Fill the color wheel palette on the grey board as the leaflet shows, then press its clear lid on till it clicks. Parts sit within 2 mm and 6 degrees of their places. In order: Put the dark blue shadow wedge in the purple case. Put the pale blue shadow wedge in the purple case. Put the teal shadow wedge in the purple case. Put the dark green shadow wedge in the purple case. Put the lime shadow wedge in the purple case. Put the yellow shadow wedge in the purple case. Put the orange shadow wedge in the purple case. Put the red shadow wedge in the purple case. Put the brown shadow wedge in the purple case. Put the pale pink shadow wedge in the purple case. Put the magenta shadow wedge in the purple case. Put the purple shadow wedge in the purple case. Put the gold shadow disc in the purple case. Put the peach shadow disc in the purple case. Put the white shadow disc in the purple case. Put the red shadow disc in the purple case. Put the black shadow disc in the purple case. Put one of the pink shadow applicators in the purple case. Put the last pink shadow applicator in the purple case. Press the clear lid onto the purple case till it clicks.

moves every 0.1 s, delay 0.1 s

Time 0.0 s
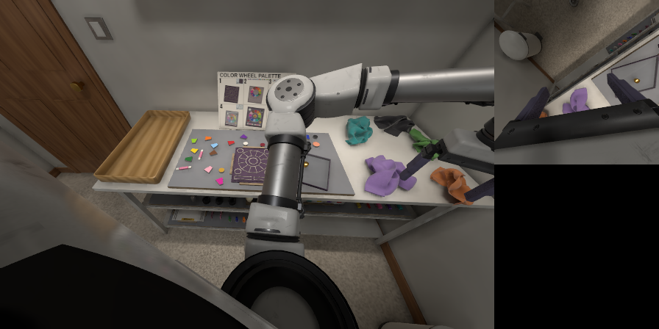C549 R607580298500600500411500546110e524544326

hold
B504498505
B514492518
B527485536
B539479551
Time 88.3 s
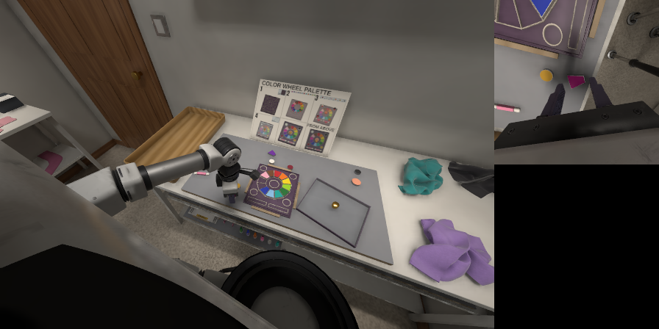C549 R487643333500600500511500401047e424564271

hold
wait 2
R499505500
R499509500e499509501
R499511500
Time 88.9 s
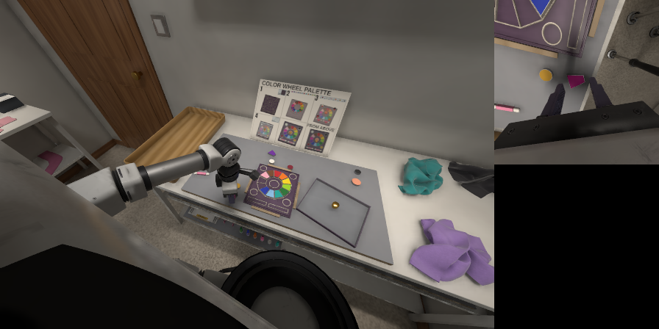C549 R486644333500600500511500401047e424566271

R500510500
R500508501
R500506500
R500503500
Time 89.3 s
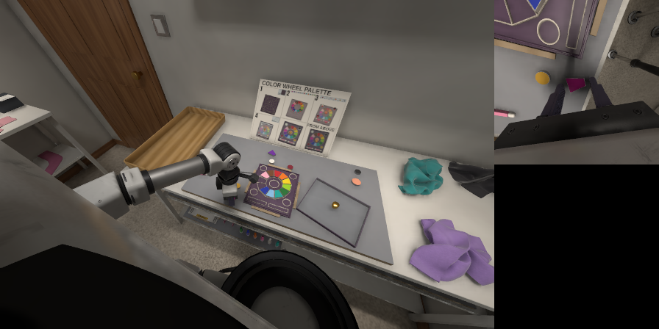C549 R486647334500600500512500401047e423567272

R500501500
hold
hold
R500500500500500500480
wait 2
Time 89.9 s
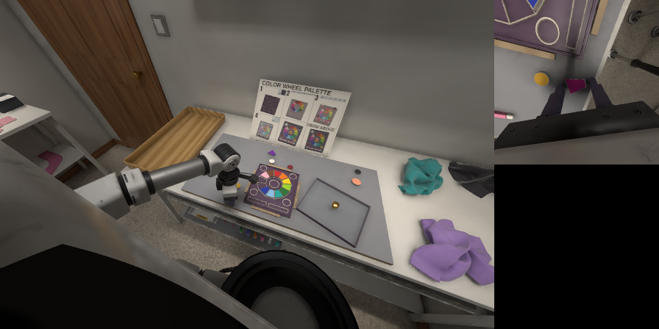C549 R486648334500600500512500401047e423568272

hold
hold
hold
R500497500500500500494
R500491500
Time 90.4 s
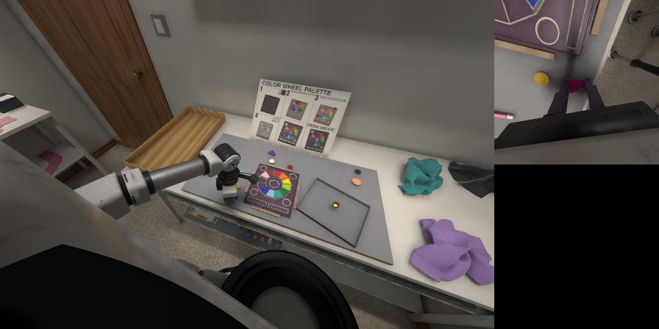C549 R486648334500600500512500401032e423568272

R505486503500495500500
R512483508500487500500
R524484517500476500500
R537488525500463500500
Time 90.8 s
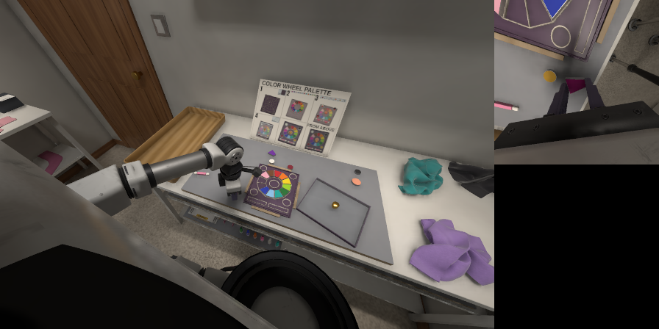C549 R490642336500600500524500403032e424565274

R546493531500454500500
R549497533500451500500
R544501530500455500500
R535505524501464500500
